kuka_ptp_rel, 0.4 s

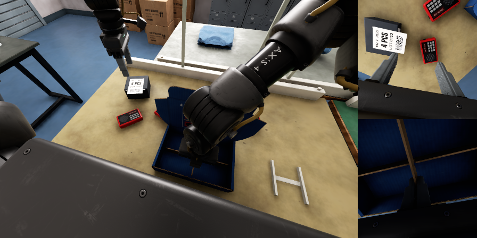R joints 118 -16 -113 133 -50 1 53, 267 4 71, -1 0 -100, 1 -100 0, 2. L joints 138 39 -129 110 -74 32 -98, 482 332 252, -1 0 -100, -94 -34 1, 69. Torso joints 643. Base. Head 17 56. Camera 119 21 546, 53 16 -83, 29 -96 0

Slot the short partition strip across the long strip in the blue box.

R: PTP_REL {A1 -3.84, A2 -0.65, A3 -1.51, A4 -1.10, A5 -1.75, A6 -2.59, A7 -0.88}
R: GRIP(0.0)
L: PTP_REL {A1 -0.08, A2 -0.10, A3 -0.03, A4 -0.20, A5 0.01, A6 0.04, A7 -0.11}
